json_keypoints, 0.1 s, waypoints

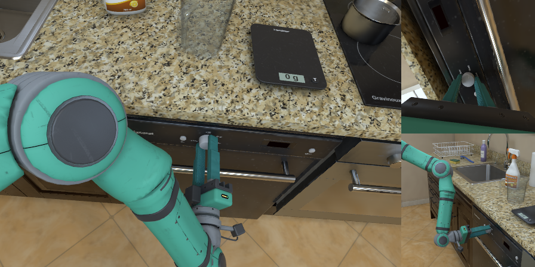R 68 -685 777, 71 -71 0, 35 35 -87, 39. Camera -125 -390 1342, 33 -45 -83, -68 -73 12
{"arm": {"points": [-17.0, -600.4, 777.0, 57.3, -695.6, 802.7, 78.2, -675.0, 751.7]}}

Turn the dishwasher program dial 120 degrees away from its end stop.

{"arm": {"points": [-19.6, -600.8, 775.2, 49.4, -701.0, 814.3, 80.3, -671.2, 737.7]}}
